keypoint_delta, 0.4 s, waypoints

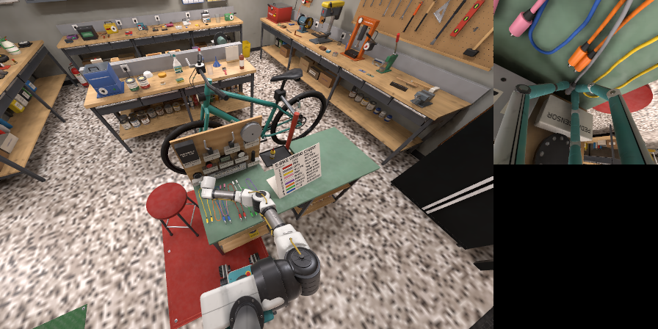R -341 1153 630, -33 87 36, -84 -10 -54, 8, tips 0 -21 199, 4 2 200, -5 2 201. Base. Camera 1166, -1 80 59, 100 1 0

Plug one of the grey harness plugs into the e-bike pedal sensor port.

R500505500512501508486498491t500519494i473484486m527485486 B500500500
